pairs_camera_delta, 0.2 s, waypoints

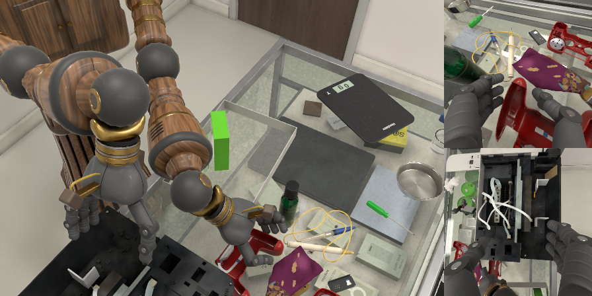R -167 138 681, -15 87 47, -88 -33 33, 100, tips 0 -60 145, 23 58 147, 0 58 147, -23 58 147. L 99 197 917, 66 51 55, -23 83 -51, 48, tips 0 34 145, 23 -32 146, 0 -32 146, -23 -32 146. Camera 868, 0 -63 -78

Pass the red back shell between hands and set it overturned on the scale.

R: position x=+0 y=+0 z=+0 grip=+1 thumb thumb_x=+0 thumb_y=+0 thumb_z=+0 index index_x=+0 index_y=+1 index_z=-1 middle middle_x=+0 middle_y=+1 middle_z=-1 ring ring_x=+0 ring_y=+1 ring_z=-1 | L: position x=+0 y=+1 z=+2 rotation rx=-0.1 ry=+0.0 rz=+0.0 grip=-22 thumb thumb_x=+0 thumb_y=-12 thumb_z=+0 index index_x=+0 index_y=+12 index_z=+0 middle middle_x=+0 middle_y=+12 middle_z=+0 ring ring_x=+0 ring_y=+12 ring_z=+0
